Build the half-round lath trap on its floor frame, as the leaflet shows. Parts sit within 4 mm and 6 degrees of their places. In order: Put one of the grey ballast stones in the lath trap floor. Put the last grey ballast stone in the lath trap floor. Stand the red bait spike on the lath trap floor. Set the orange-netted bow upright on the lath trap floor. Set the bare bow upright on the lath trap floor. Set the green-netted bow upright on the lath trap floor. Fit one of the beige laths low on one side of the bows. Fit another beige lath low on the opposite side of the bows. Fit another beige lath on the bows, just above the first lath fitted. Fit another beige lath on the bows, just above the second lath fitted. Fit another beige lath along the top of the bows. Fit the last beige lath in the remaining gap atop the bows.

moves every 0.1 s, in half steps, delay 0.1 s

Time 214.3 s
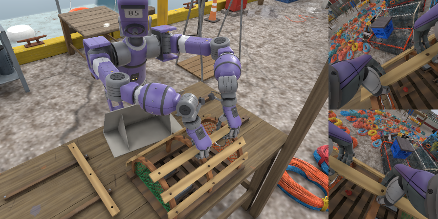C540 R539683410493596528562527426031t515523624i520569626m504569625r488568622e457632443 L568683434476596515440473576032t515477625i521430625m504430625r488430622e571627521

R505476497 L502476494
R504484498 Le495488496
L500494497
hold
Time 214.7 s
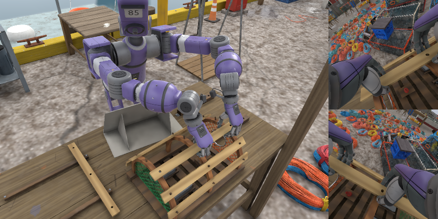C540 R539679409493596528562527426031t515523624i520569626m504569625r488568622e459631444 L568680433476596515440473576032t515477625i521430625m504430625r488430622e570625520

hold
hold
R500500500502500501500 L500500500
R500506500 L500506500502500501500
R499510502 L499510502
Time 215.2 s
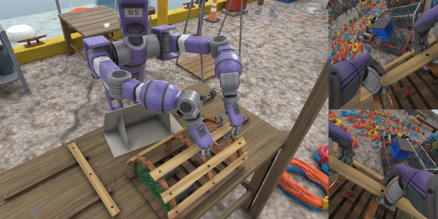C540 R539679409493595529562527426031t515523624i520569626m504569625r488568622e459631445 L568680433476596515440473576032t515477625i521430625m504429625r488430622e570624520

R497512503 L497514503
R497510503 L496512502
R499508502
L500502500
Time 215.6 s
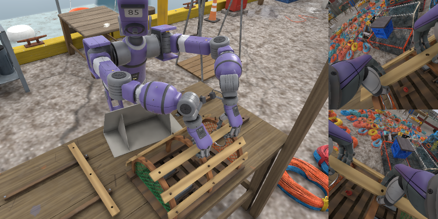C540 R539681410492595529562528426031t515523624i520569626m504569625r488568622e459632444 L568682433476596516440472576032t515477625i521430625m504430625r488430622e570625520

hold
hold
R500508503 L499508502
R499516504t502513497i501492498m500498500r500497499 L497516503t501491498i499505499r500502499
R497514503t501505499i500497499m500499500r500499500 L497514503t500497500i500502500m500501500r500501500
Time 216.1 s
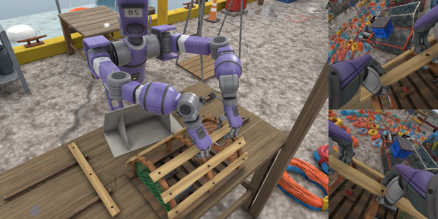C540 R539682410492595529562527426031t515523624i520569626m504569625r488568622e459632444 L568683434476596516440473576032t515477625i521430625m504430625r488430622e571626520

Rt500499500i500501500m500501500r500501500 Lt500501500i500499500m500499500r500499500
Rt500499500i499502500m500502500r500502500 Lt500501500m500498500
Rt500499500i500502500m500503501r500503500 Lt500502500i500498500m500497500r500498500
Rt500498500i500503500m500504501r500503500 Lt500502500i500497500m500497500r500497500
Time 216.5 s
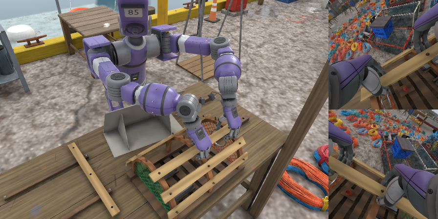C540 R539683410493595529562527426034t515520624i520570626m504569624r487569622e458633444 L568684434476596515440473576035t515479625i521429625m504429625r488429622e571626521

Rt500495500i500507500m500508501r500507500 L500500500t500506500i500494500m500495500r500493500
Rt500495500m500510501r500507500 Lt500505500
Rt500498500i501504500m500510501r500505500
Rm499507501 Lt501501500
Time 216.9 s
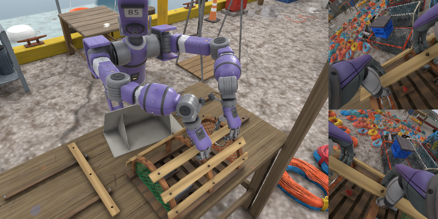C540 R539684410493595529562527426044t515516624i520576626m504575624r487576622e458633444 L567684434476596516440473576045t514483625i521424625m504423625r488423622e571626521

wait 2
Rm500500501
hold
Rm500499501
R500498500t500498500i500502500m500501501r500502500
R501484496 L501498498
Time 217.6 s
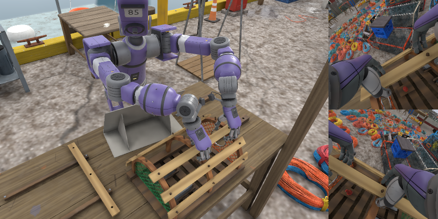C540 R539684410492595529562527426048t515516624i521577626m504581626r487578622e458633444 L568684434476596516440473575047t515484625i521423625m504423625r488422622e571626521

R503464490t500501500i500499500m500497500r500499500 L501496498
R503442484498496499500t500505500i500496500m500497499 L501492498
R497432485498490499500t501510499i500494499m500496498 L501492498
R474440494497478497500t500501500i500499500m500498500 L501490498
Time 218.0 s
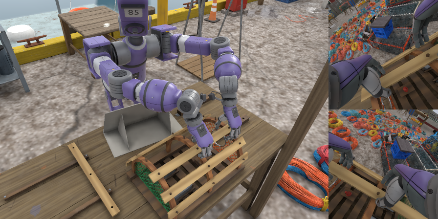C540 R539675408492596528563527427044t515518624i521576626m504578626r487578622e460630445 L568683434476596516440473575047t515484625i521423625m504423625r488422622e571626520

R443460503494468498500t500497500i500502500m500499500 L501490498
R413484509494462498500 L503488497
R398504515494460498500e374504459 L503486497
R392518518494462498500e373508469 L504484498
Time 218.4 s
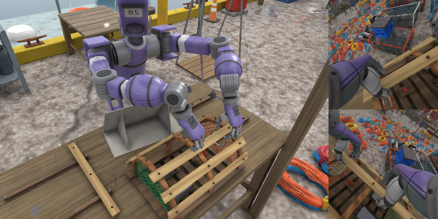C540 R526668408488597522579523443044t515517624i521577625m504577625r487578622e447627440 L568681433476596516440473576047t515484625i521423625m504423625r488422622e571625520

R387524519494464501500 L506484499
R385530517497466500500 L504482498
R386532513498466499500 L503484497
R387534512498466499500 L504482495
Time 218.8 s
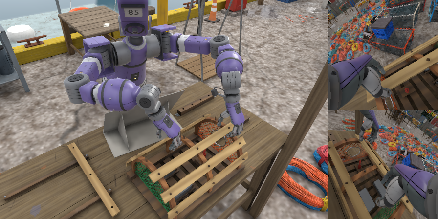C540 R503673412484598514591520463045t515517624i521577625m504577625r487578622e421630436 L569678433476596516440473576047t515484625i521423625m504423625r488422622e570624520

R387536509500466500500 L505482497t500499500i500501500m500501500r500501500
R390538508503466500500e404524523 L504482498
R387540506503466497500e408522528 L504482498
R390540506504466495500e414522533 L501480498498500499500
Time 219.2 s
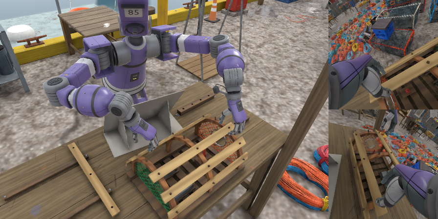C540 R480681413483598509597518487045t515517624i521577625m504577625r487578622e400636439 L570674432476596516440473575045t515484625i521423625m504423625r488423622e569623519

R389542503504466495500e423522535 L500480503
R392544500505466494500e433518535 L498482506
R392546500505464494500 L498484509501500498500
R394546497505462494500 L496484507
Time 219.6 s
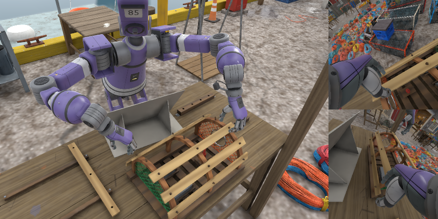C540 R457689414485599508598514511045t515517624i521577625m504577625r487578622e383640446 L570670433476596515440473576045t515483625i521423625m504424625r488423622e569621520

R396550495505462494500 L495488509498500499500
R400556493506464492500 L494490508498500499500
R400562493505462491500 L496490507
R407572491505460491500 L495490506
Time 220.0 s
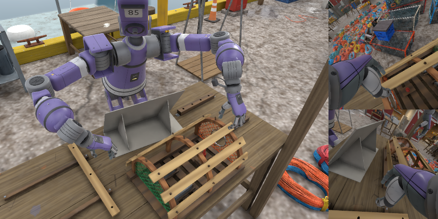C540 R436700413489599508593507537045t515517624i521577625m504577625r487578622e374644452 L569667435477596514440475576045t515483625i521423625m504424625r488423622e570620522

R419580491502462491500 L498490506
R444588493501468493500 L499494504500500500500
R464590497501474496500e525526485 L499496504
R486574499501484498500e527518483 L499496502498500499500
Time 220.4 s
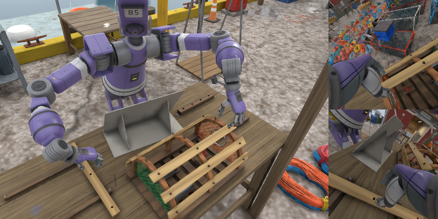C540 R421717412493599508581501559045t515517624i521577625m504577625r487578622e374649453 L569666436478596514440475576045t515483625i521423625m504424625r488423622e571619523

R496552499e518516491 L499496502
R500526500
hold
hold
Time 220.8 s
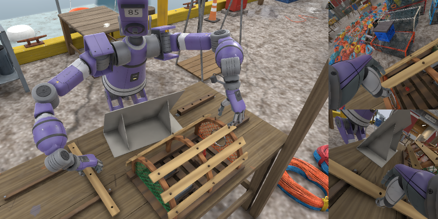C540 R420727412493599508578500563045t515517624i521577625m504577625r487578622e378652450 L568665436478597514440476576045t515483625i521423625m504424625r488423622e571618524

hold
R501510498e497512500 Le503508497
R501520498t500503500i500497500m500497500r500497500
R501526498t500505500i500495500m500495500r500495500 L500500500
R501522496i500495500m500495500r500495500
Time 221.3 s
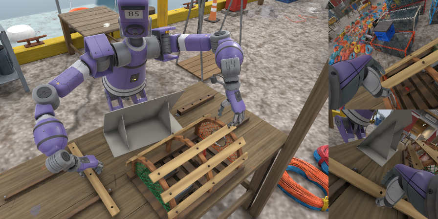C540 R420729412493599508578500562044t515517624i521576625m504576625r487577622e378654450 L568666436478597514440475576045t515483625i521423625m504424625r488423622e571620523

R500518500t500504500i500495500m500495500r500495500
Rt500504500i500495500m500495500r500495500
Rt500501500i500495500m500495500r500495500
Rt500503500i500498500m500499500r500495500
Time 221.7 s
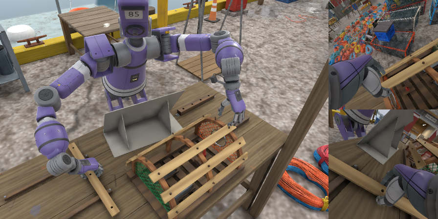C540 R420732411493599508578500562034t515521624i521570626m504570625r487570622e379656450 L568665436478597514440476576045t515483625i521423625m504424625r488423622e571619523

Rt501511498i500496499m500499499r500499500
Rt501518496i500493498m500498499r500498499
Rt501519496m500497499r500497499
Rt501519495i499490497m500494498
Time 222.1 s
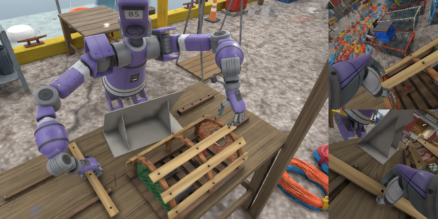C540 R420732411493599508578500562032t515522624i521569626m504570625r487569622e379656450 L568665436478597514440476576045t515483625i521423625m504424625r488423622e571619523

Ri499489497r501497499
Rt501518496
R500498500
R500482500
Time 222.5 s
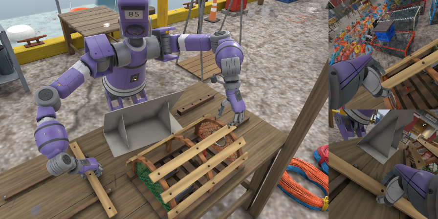C540 R420732411493599508578500562031t516523624i521569625m504569625r488568622e379656450 L568665436478597514440476576045t515483625i521423625m504424625r488423622e571619523

R500464500 L499500502498500499500
R500446500498502499500
R500432500 L497498503497500497500
R501418498500506500500t499518496m501495499r500498500 L496498505495500496500
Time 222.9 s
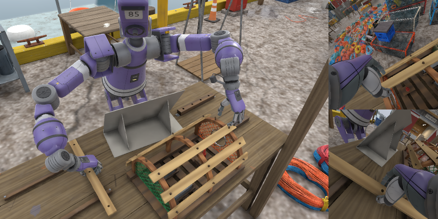C540 R420725411494600507578500562031t516523624i521569625m504569625r488568621e377653451 L568665436479597513440476576045t515483625i521423625m504424625r488423622e571619524

R503404500502508501500 L496498505495500496500
R506392499502510501500 L495498506495500496500
R508388499500512500500 L494496508495500496500
R511388499500516500500e488466506 L491496511494500495500
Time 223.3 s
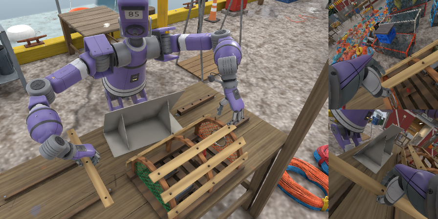C540 R421706411494600508581501558031t515523625i521569625m504569625r488569622e373647453 L567665437481598510439480577045t515483625i521423625m504424625r488423622e572619526

R516390500502518501500 L491494511492500494500
R524386499502522501500 L490494512492500494500
R531394500502526504500 L489492514494500492500
R543400501501530506500 L487492516494500492500
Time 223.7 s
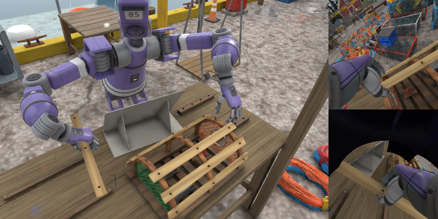C540 R424683411494599508588501547031t515523625i521569625m504569625r488569622e371641454 L566663439485599505438487578045t515483625i521423625m504424625r488423622e574618530

R553406502501534506500 L487490516491500492500
R562420504499536507500 L487490516491500492500
R566436505499538507500 L486490517491500492500e504486521
R572454507498538506500 L486490517492500494500e505490522
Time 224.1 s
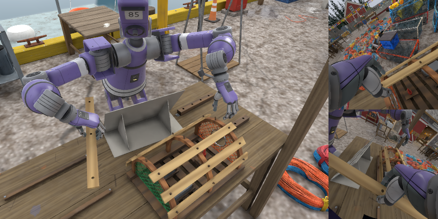C540 R434663411492599510597506525031t515523625i521569625m504569625r488569622e374637452 L563662442491600499438496578045t515483625i521423625m504424625r488423622e575617534

R576464508496538505500 L485488519492500494500e503490518
R584474511496540505500 L485488519494500492500e505494519
R587482514495540503500 L485486521492500491500
R594492517493538499500 L482486522491500492500
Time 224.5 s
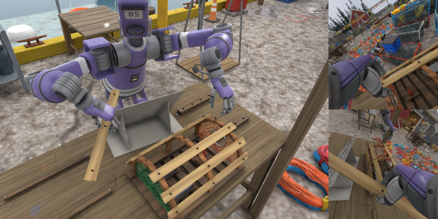C540 R450655413490599511599510498031t515523625i521569625m504569625r488569622e379634449 L561659445497600493438503578045t515483625i521423625m504424625r488423622e576615539

R600498520493538496500e534486481 L484484523492500494500
R606504522491538492500e537484483 L481482523492502494500
R609506524489536491500 L483482525491502495500
R605514526489532488500 L483488525493500496500
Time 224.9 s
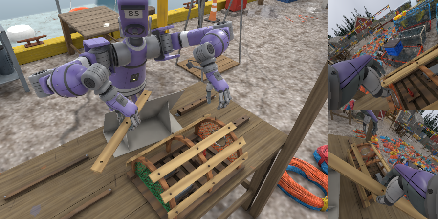C540 R471654417494600507595508470031t515523625i521569625m504569625r488569622e386631444 L557656450502599486438512578045t515483625i521423625m504424625r488423622e577614543

R609514527488532483500 L484482523493500496500
R607520527490530481500 L485486521494500498500
R605522529491528480500e566494479 L486486520494500498500
R603528529491528480500 L488492518494500498500
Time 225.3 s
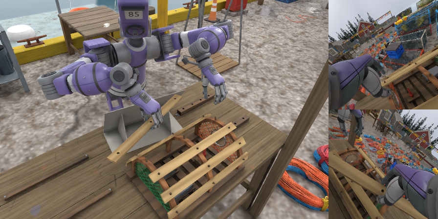C540 R493658422505600499586496449031t515523625i521569625m504569625r488569622e398630440 L554653455505598481439518577045t515483625i521423625m504424625r488423622e578614547

R601532531492530478500t501518495i500490498r500497499 L489494514494500498500
R597542527494530479500 L491500511494500498500
R588548522495530481500 L496504507496500499500
R561554514497526485500 L499508504496500499500
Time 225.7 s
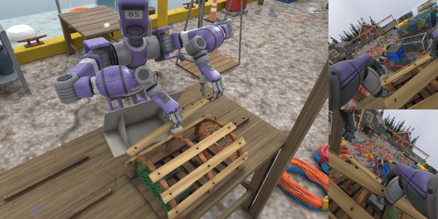C540 R515664427518598492572481434031t515523624i521569625m504569625r488569622e414631436 L552651458506597476439522576045t515483625i521423625m504424625r488423622e578614549

R533550504498520490500 L499508502
R514544496e521522499 L497508500498500499500
R508536494498504499500e508512499 L498508499498500499500e499496502
R502520494
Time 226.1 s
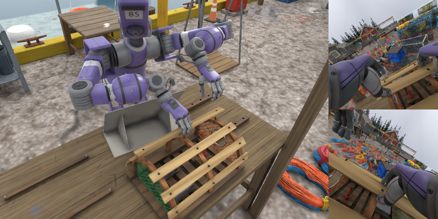C540 R524674429523596487561475425031t516523624i521569626m504569625r488568622e424638435 L551653458507596474439525576045t515483625i521423625m504424625r488423622e579615550

hold
hold
hold
L504520493500502500500
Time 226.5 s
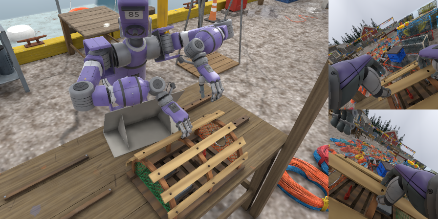C540 R524677428524596486560474425031t516523624i521569626m504569625r488568622e424638435 L551653458507596474439525575045t515483625i521423625m504424625r488423622e579614550

L507542485
L511564478501504498500
L510572475500506497500
L509570479e505528484
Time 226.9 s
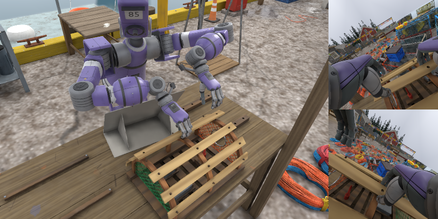C540 R524677428523596486560475425031t516523624i521569626m504569625r488568622e424638435 L553663454507596474441525577045t515483625i521423625m504424625r488423622e580618548

L507562482498504499500
L504550485
L504542488t500497500i500503500m500502500r500503500
L504522493t500495500i500505500m500505500r500505500
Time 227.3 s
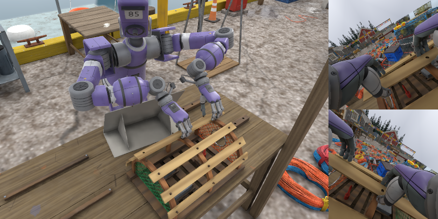C540 R524677428523596486560475425031t516523624i521569626m504569625r488568622e424638435 L554675451508596474443526578045t515483625i521424625m504424625r488423622e581624545

Rt499518495 L500510497t500494500i500505500r500505500
L498502499t500495500i500505500m500505500r500505500
Lt500495500i500505500m500505500r500505500
Lt500500499i500501500m500505500r500505500
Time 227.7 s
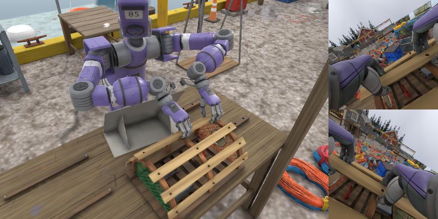C540 R524677428523596486560475425031t515523624i521569626m504569625r487569622e424638435 L554677450508596473443526578034t515478625i521429626m504429625r488429622e581625544

Lt500496499i500501500m500499500r500505500
Lt500490498i500503499m500499499r500501500
Lt500485497i500506498m500500499r500501499
Lm500503499r500503499
Lr500503499
Lt501488498r500502499
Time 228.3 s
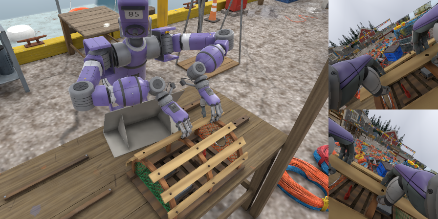C540 R524677428523596486560475424031t515523624i521569626m504569625r487569622e424638435 L554677450508596473443526578032t515477624i521431625m504430625r487431622e581626543

hold
L502502501
R501508498500496500500 L500508503500496500500
R503514497500492500500 L496514505500492500500
R503512497 L497512503
R501506498 L500506500
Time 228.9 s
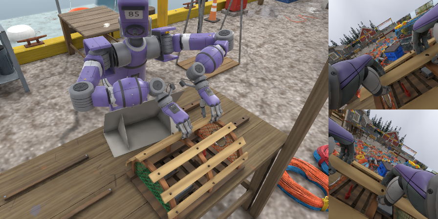C540 R525678428524596487562475426031t515523624i521569626m504569625r487569622e424639435 L554679451508596474441526577032t515477625i521431625m504430625r487431621e581626543

R501506498 L501506498
R501510498 L501510498
R501512498 L501512498
R501512498 L503512497
